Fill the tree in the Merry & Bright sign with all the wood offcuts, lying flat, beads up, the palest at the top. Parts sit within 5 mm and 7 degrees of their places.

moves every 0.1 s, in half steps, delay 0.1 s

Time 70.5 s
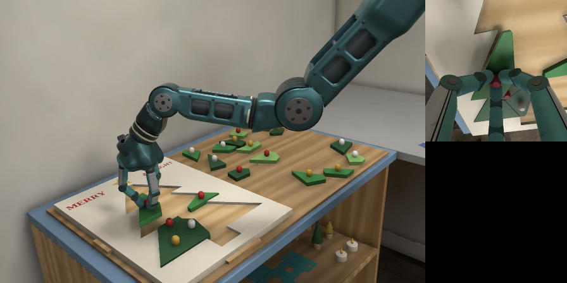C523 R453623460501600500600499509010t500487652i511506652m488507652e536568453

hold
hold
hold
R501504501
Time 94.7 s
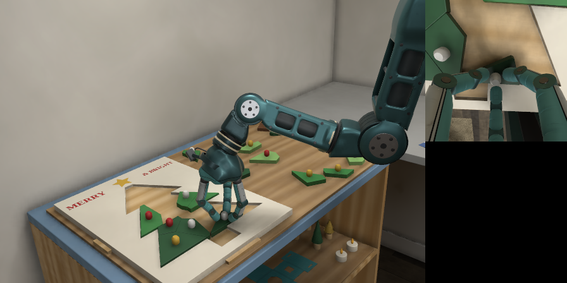C523 R497629456501600499594499533023t500480652i517510652m483510652e576586449

R499460562501514501500
R499468596501520501500
R501480620503524503500
R503488633503526503500
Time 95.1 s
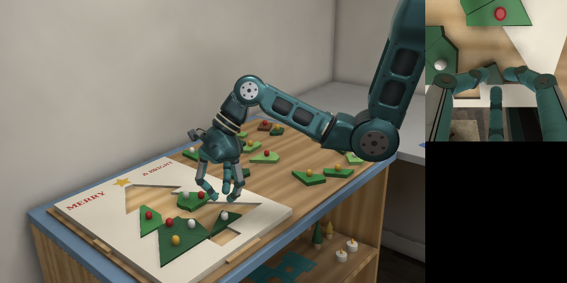C523 R497622468500600500597500525025t500480653i518510653m482510653e573585452

R505490634504526501500
R506492633504528501500
R507494631506528503500
R509496633506528503500
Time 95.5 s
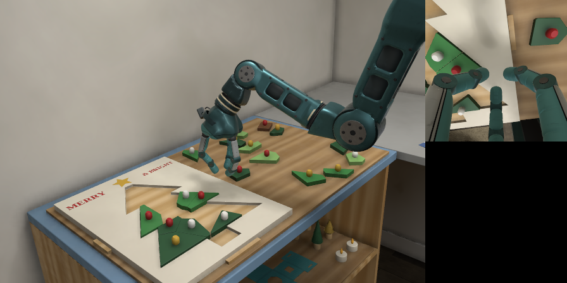C523 R498620495498600502600501505025t500480653i518510653m482510653e568583461

R510496631507526501500
R512498633506526500500
R513500631506526500500
R514502633506528503500
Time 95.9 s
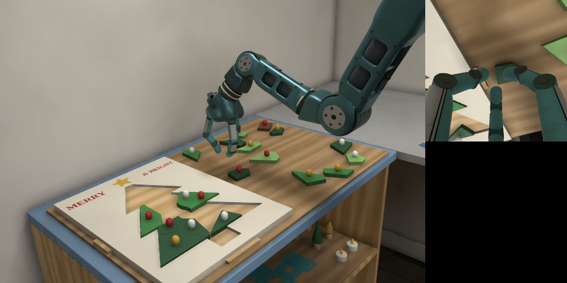C523 R500619523498600505599503486025t500480653i518510653m482510653e563578473

R517504630506528503500
R517504630506526500500
R517508624506526500500
R517510610506522500500
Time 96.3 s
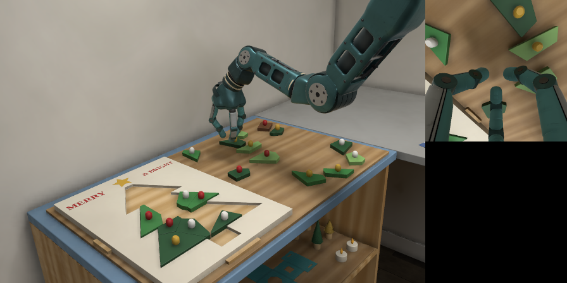C523 R503620551499600508594504467025t500480653i518510653m482510653e559570487

R515514589504518501500
R508516558504512501500
R504516531503508500500
R500510511
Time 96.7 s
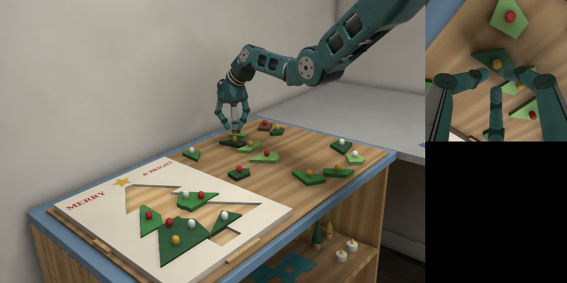C523 R506622570500599511589505455024t500480653i518510653m482510653e557559500

hold
hold
hold
hold
R501512499
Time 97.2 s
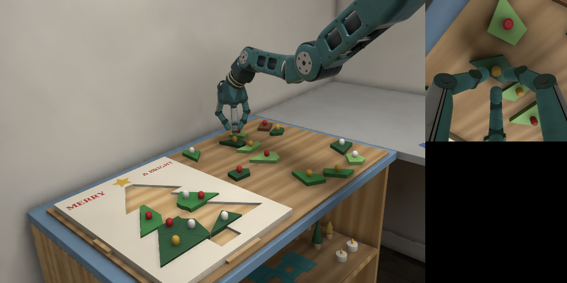C523 R506624571501599511588505453024t500480653i518510653m482510653e556557501

R501524499
R500532500
R499532501
R500524500
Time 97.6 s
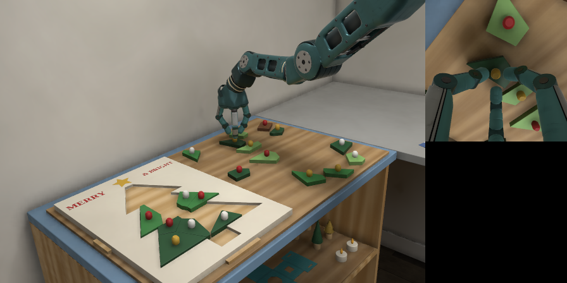C523 R507628571501599511588505453024t500480653i518510653m482510653e556556502

R501516499
R500508500
hold
hold
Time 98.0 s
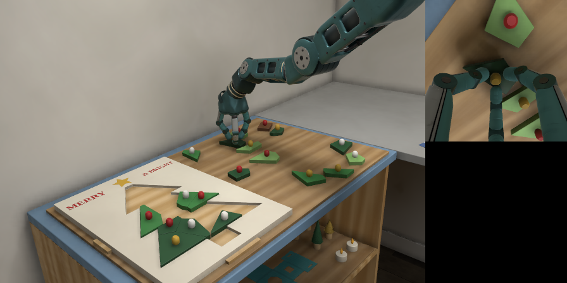C523 R507632571501599511588505453024t500480653i518510653m482510653e555554503

hold
Rt500505500i495497500m505497500
hold
Rt500505500i495497500m505497500
Rt500505500i494497500m505497500
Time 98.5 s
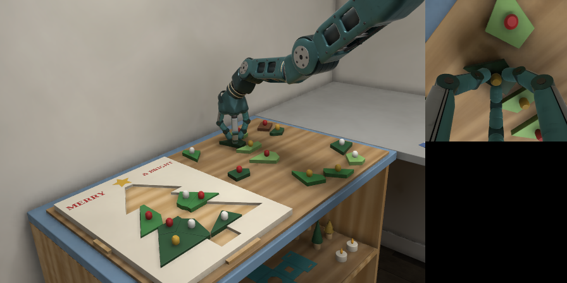C523 R506632571501599511588505453020t500482653i516509653m484509653e555554503

Rt500505500i494497500m506497500
Rt500503498i495497497m505497497
Rt500508495i489493492m512493492
Rt500513492i483490488m517490488
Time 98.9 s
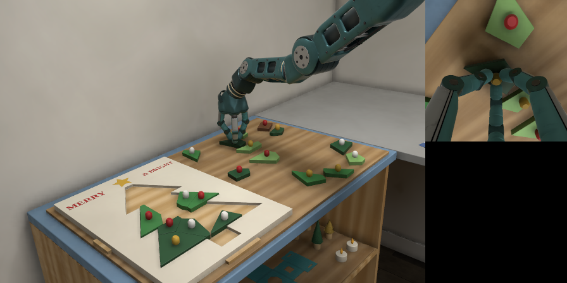C523 R506632571500599511588505453012t500486654i513507654m487507654e555554503

R500492500
R500480500
R497462494500496500500
R493442482500492500500
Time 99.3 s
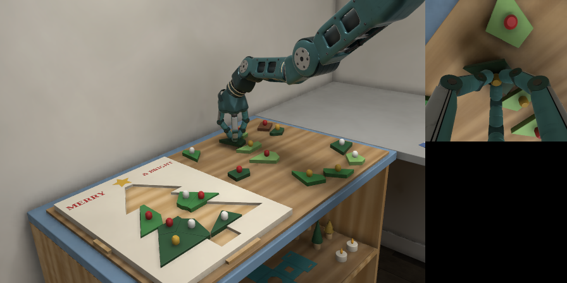C523 R506631571500599511588505453010t500487652i512507652m488507653e555556502

R479438455500478500500
R466448420500462500500
R457460395500450500500
R456470384500446500500
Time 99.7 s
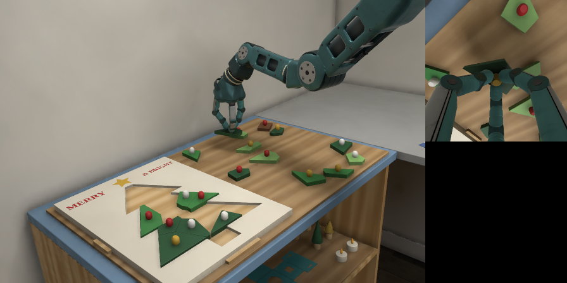C523 R502619562498599512594505467010t500487652i512507652m488507652e557563495

R459478381499444499500
R462484378499442499500
R465488378499442499500
R469492373497442500500
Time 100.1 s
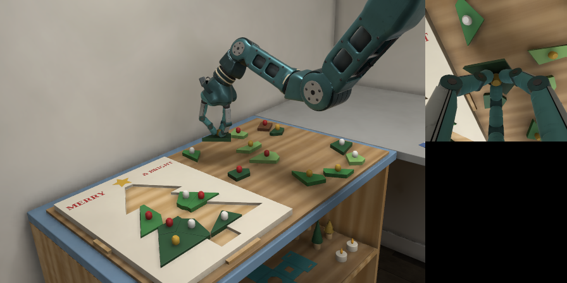C523 R494613538495599511600505506010t500487652i512507652m488507652e557571484

R473494372497442500500
R477496373499440501500
R481498372500440500500
R484502372499440499500
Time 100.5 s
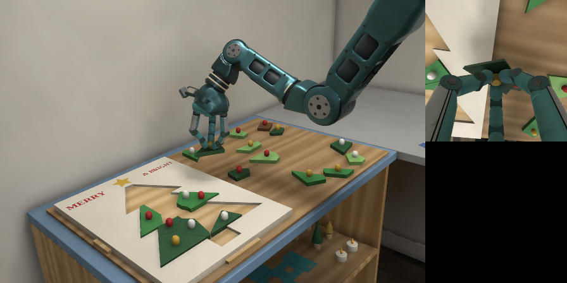C523 R488612512491599508588505546010t500487652i512507652m488507652e557575474

R490506372497438500500
R494508373497438500500
R500514373499438499500
R503518375499436499500
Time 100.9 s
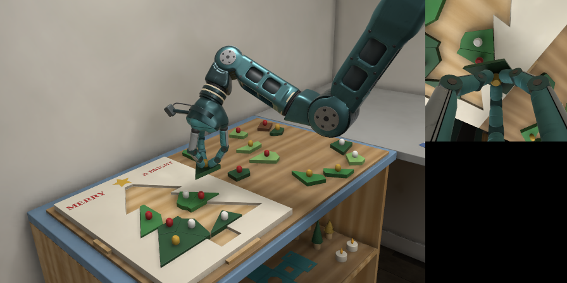C523 R486612488489599504565504576010t500487652i512507652m488507652e557578465

R504528388497442500500
R506536409497452500500
R504538440499466499500
R504534473
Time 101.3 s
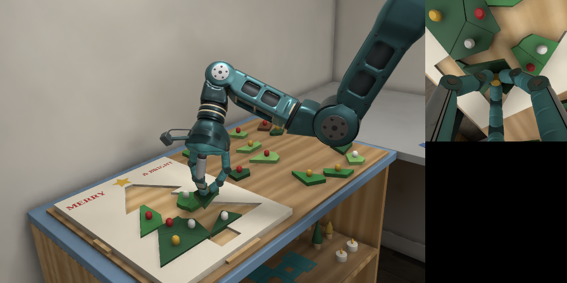C523 R487618462489599498523504597010t500487652i512507652m488507652e557580458

R500524494
R501512501499500501500
hold
hold
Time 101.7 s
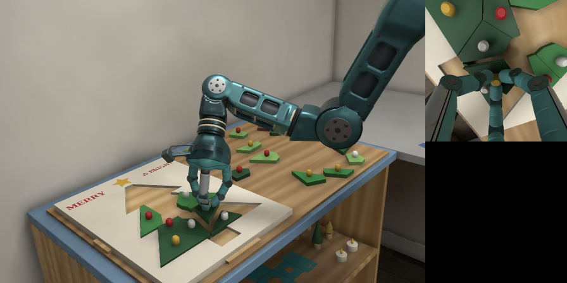C523 R487623458489599497516504599010t500487652i512507652m488507652e558580457

hold
R499502501
R499506501500500497500
R499510501
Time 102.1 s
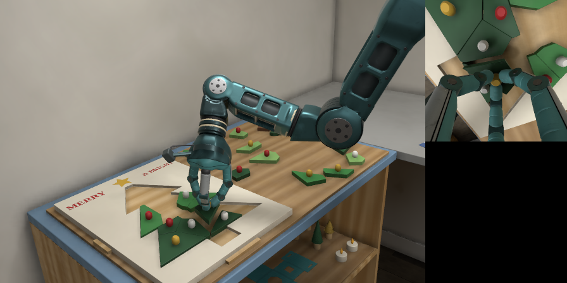C523 R488623458489599497516505599010t500487652i512507652m488507652e558580457

R497512500500498497500
R500512500
R500512500
R500512500
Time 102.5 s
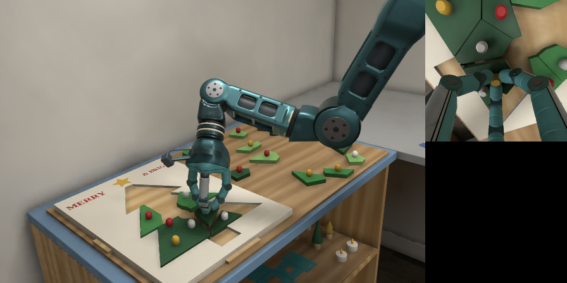C523 R487626458491600497515505599010t500487652i512507652m488507652e557580457

R500512500
R501512499
R503512497
R500510497
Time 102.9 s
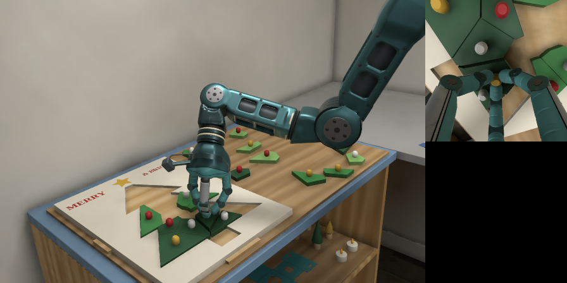C523 R487629458491600497515505599010t500487652i512507652m488507652e557580457

R500508497501502501500
hold
hold
Rt500510495i485492491m515491491
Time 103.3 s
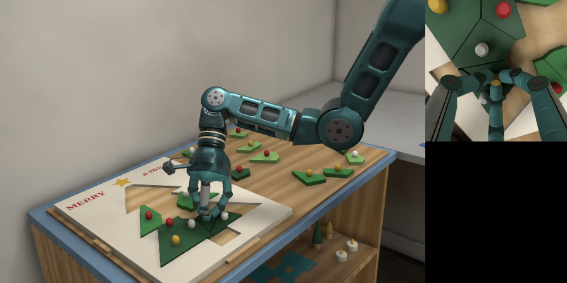C523 R487630458490599497516504599010t500487652i512507652m488507652e558580456

Rt500505498i493496496m507496496
Rt500499500i501500500m499500500
hold
Rt500498500i501501500m499501500
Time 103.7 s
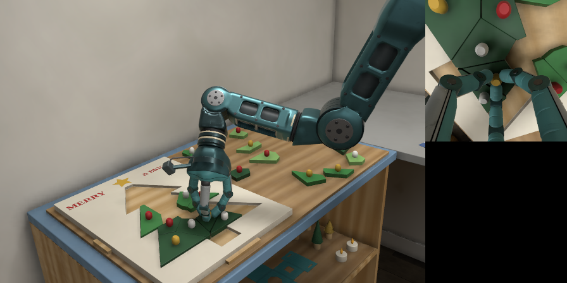C523 R487630458490599497516504599014t500485652i513508653m487508653e558580456

Rt500498500i501501500m498501500
Rt500496500i503502500m497502500
Rt500496500i504503500m496503500
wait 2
Rt500499500
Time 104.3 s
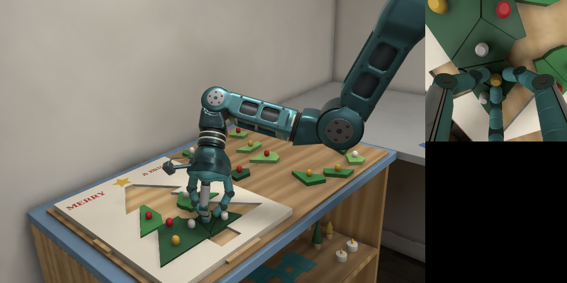C523 R487630458490599497516504599023t500480652i517510653m483510653e558580456

R500490500
R500476500
R514462511500508500500
R535454527501522499500
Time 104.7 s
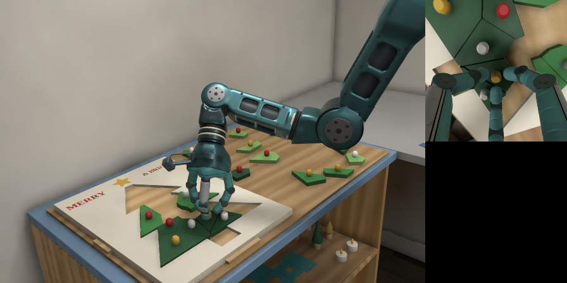C523 R488627458490599497516504599025t500479652i518511653m482510653e558580456

R566460549503538497500
R591472564503550494500
R606484574503556494500
R609490577504556493500
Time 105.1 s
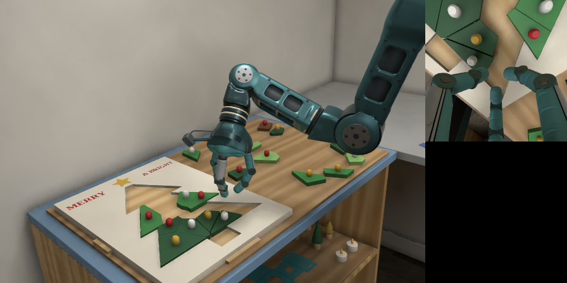C523 R502619469492600501544502590025t500479652i518511653m482510653e568584456

R609496577503556491500
R611498575501554493500
R612500574501554493500
R613502572501554493500
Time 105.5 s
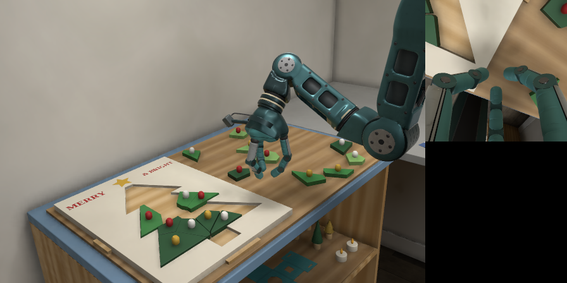C523 R525618485497600504575499566025t500479652i518511653m482510653e582586453

R615504571501554493500
R616506569500552492500
R616510567500552492500
R615512565500550492500
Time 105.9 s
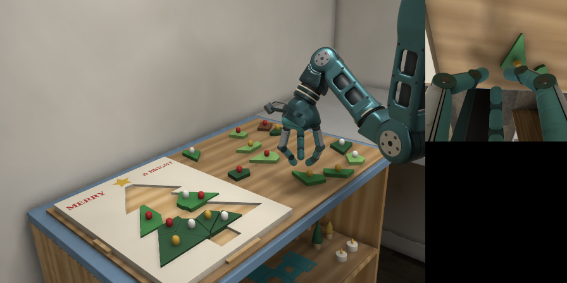C523 R549619499503600503594496533025t500479652i518511653m482510653e589587448

R606514557500544494500
R592516549500538494500
R567518534500528494500
R541520520498516496500
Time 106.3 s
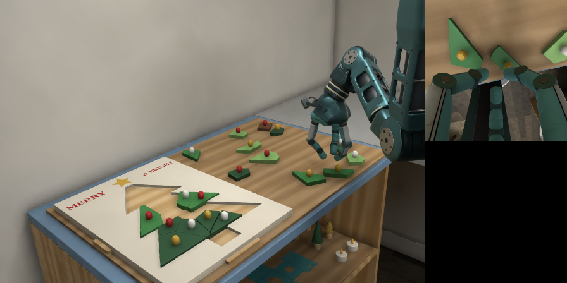C523 R570622510507600501600493502025t500479652i518511653m482510653e590587448

R519514509500508497500
hold
hold
R500514500500498500500
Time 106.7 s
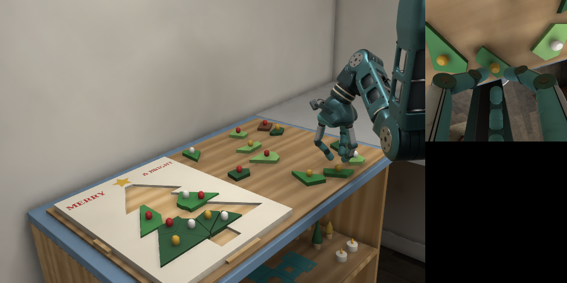C523 R574624511508600500600492497025t500479652i518511653m482510653e590587449

R501526501
R501532501500498500500
R499532501
R499526499
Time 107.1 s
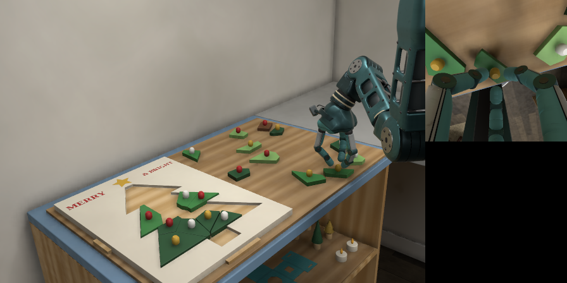C523 R574628512508600500600492498025t500479652i518511653m482510653e590587448

R500516500
R500508500
hold
hold
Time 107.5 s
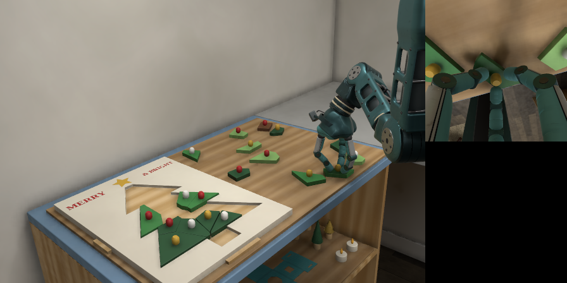C523 R574632512508600500600492498025t500479652i518511653m482510653e590587447

hold
Rt500504500i495497499m505497499
Rm505497499
Rt500505500i495497500m504497500
Rt500505500i496498500m504498500
Rt500504500i496498500m504498500
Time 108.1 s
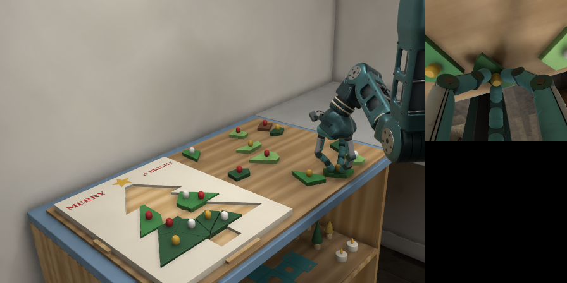C523 R574632511508600500600492498017t500483652i514508652m486508652e590587447

Rt500501500i499499500m501500500
Rt500505497i493496496m506496496
Rt500510495i487492492m512493493
Rt500513493i483490489m516491490
hold
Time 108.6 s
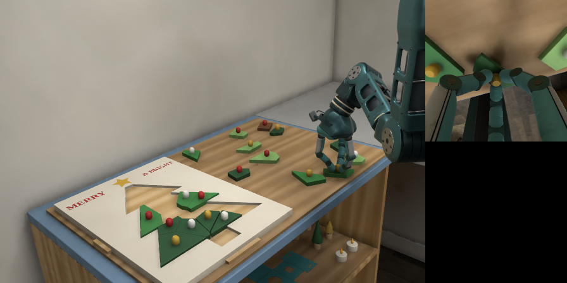C523 R574632511508600500600492498011t500486652i512507652m488507652e590587447

R501492501501498499500
R503480506504496498500
R497464511507488498500
R488448519511474497500
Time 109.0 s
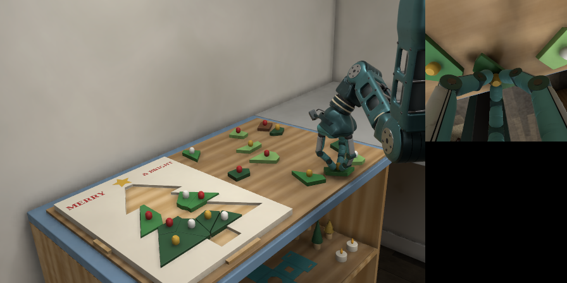C523 R574630512509600501600491500010t500486652i512507652m488507652e590587447

R464442532518456498500
R432450545527442504500
R405462547531434505500
R388468539533432506500
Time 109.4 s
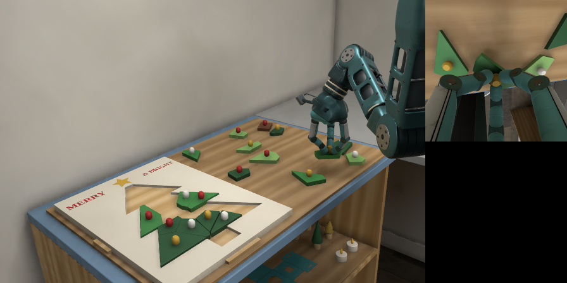C523 R567620519507598517596489526010t500486652i512507652m488507652e589587453

R382470528530432506500
R380472516527432506500
R380476504527432506500
R378478494528434505500
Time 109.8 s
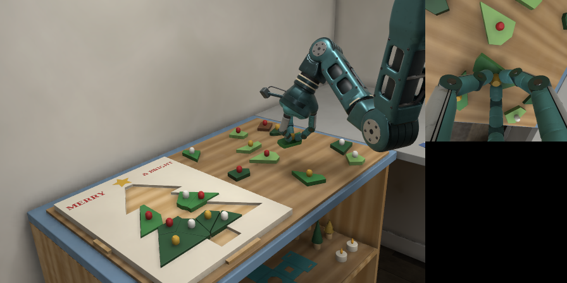C523 R545614525492593536577483562010t500486652i512507652m489507652e584585461

R379480484528434502500
R381480475528434502500
R382482465528436502500
R383484457527436501500
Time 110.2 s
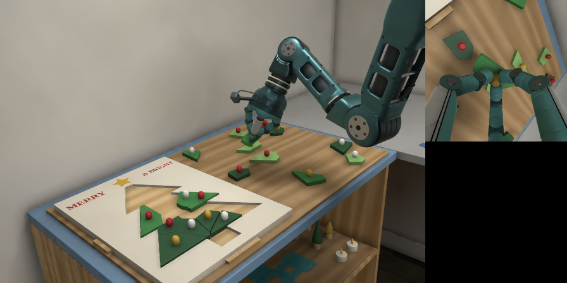C523 R519609524471584545541469586010t500486652i512507652m489507652e576584465

R387486450530434498500
R390486445531432496500
R394490437534430494500
R397494432537428493500
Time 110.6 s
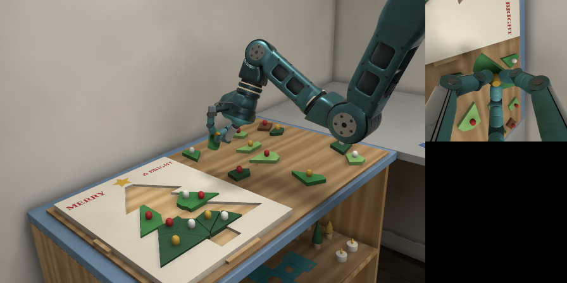C523 R492605513448574542493448585010t500486652i512507652m489507652e566581466

R401498427538424489500
R408502423542420485500
R419506423545418479500
R432512424543418475500
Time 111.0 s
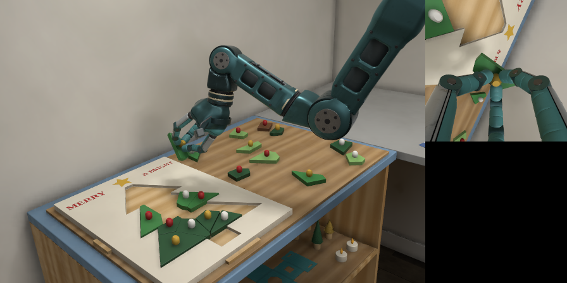C523 R473605500435569531455432558010t500486652i512507652m489507652e555577463

R446518429540418469500i485491491
R460522434537418464500
R476526438533420460500
R492528442529420455500
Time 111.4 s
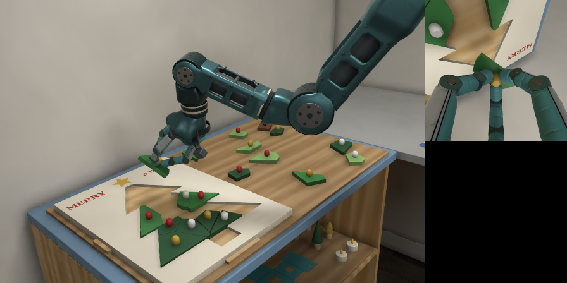C523 R459609482438577512422438492010t500486652i512507652m489507652e542571458

R506532445521422449500
R520532447516426443500
R531530453509434445500
R537530464503446450500
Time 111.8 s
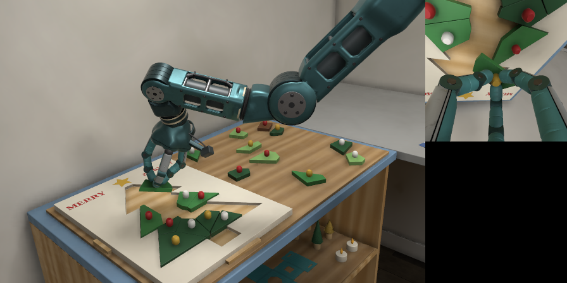C523 R459615472461592499423467445010t500486652i512507652m489507652e531563453

R532530478501462462500
R520530491500478480500
R508522497498490493500
R503512500
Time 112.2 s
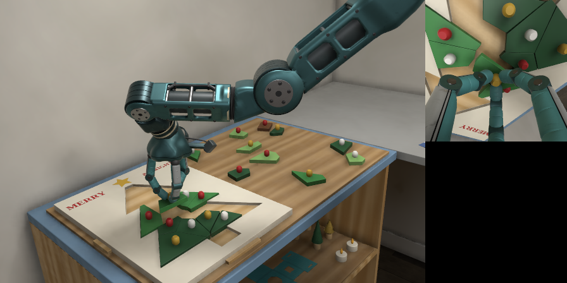C523 R467622465495600493442491419010t500486652i512507652m489507652e525557450

hold
hold
hold
R501502501
R501508501501498499500
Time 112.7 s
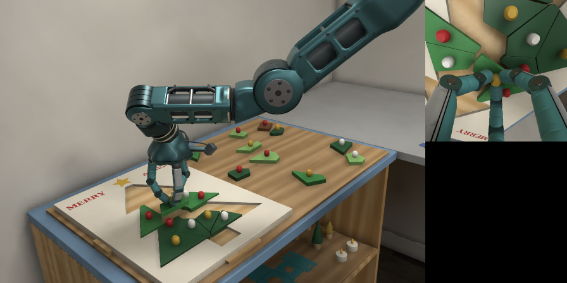C523 R467624465495600493443491418010t500486652i512507652m489507652e525557450

R501512501
R500512500503498500500
R500510500
R500510500
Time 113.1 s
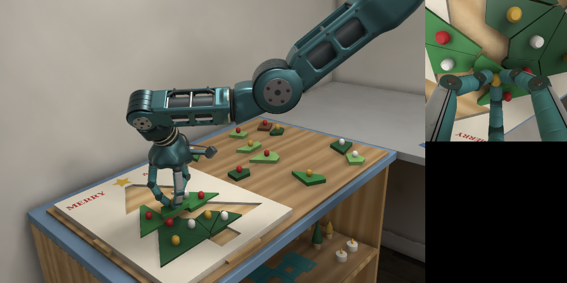C523 R467626465496600494444493418010t500486652i512507652m489507652e525557450

R500510500
R500512500
R500512500
R500510500
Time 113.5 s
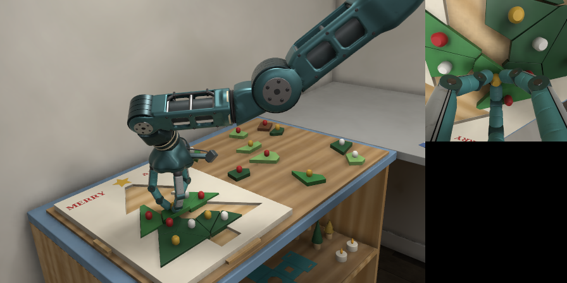C523 R467628465496600494444493418010t500486652i512507652m489507652e525556450

R500510500
R500508500
hold
R500502500i486490491m514491491
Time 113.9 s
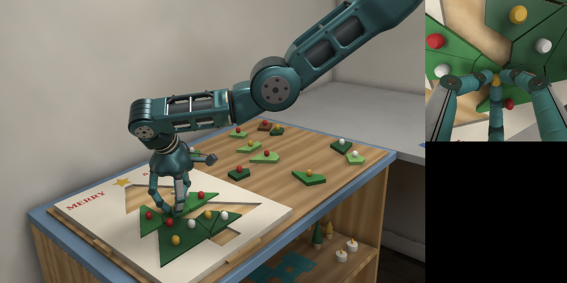C523 R467630465496600494444493418010t500486652i512507652m489507652e524556450

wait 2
Rt500509495i490493494m510493494
Rt500503499i497498499m503498499
Rt500499500i501500500m499500500
Rt500499500i501501500m499501500
Rt500498500i501501500m499501500
Rt500498500i502501500m498501500
Rt500496500i503502500m497502500
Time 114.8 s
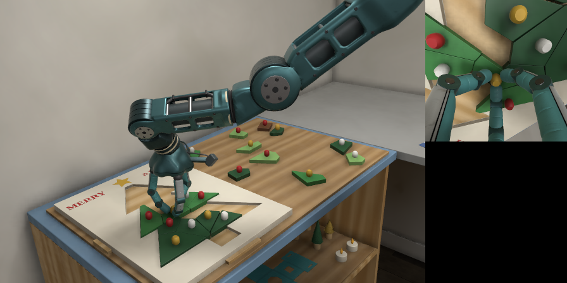C523 R467630465496600494444493418015t500484652i514508653m486508652e524556450

Rt500495500
hold
Rt500496500
R500496500
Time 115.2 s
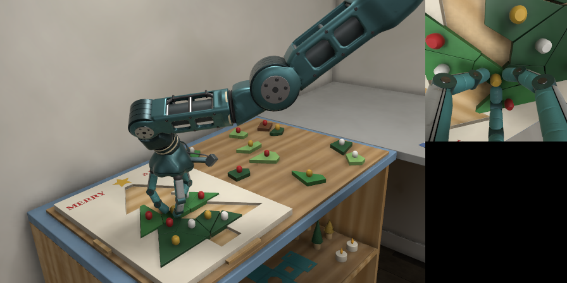C523 R467630465496600494444493418022t500480651i516509653m484509652e524556450

R500484500
R504472504t500501501i501500500
R519464518500500503500m499501500
R539464537502502507500i501501500
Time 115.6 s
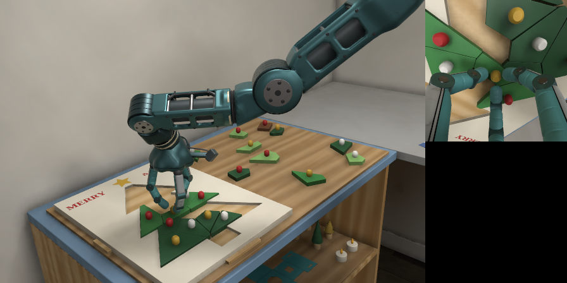C523 R468626465496600494444493418023t500479652i517510653m484510652e525557450

R562472562506500511500
R577480582509500517500
R590486588512500514500
R598488588512504508500
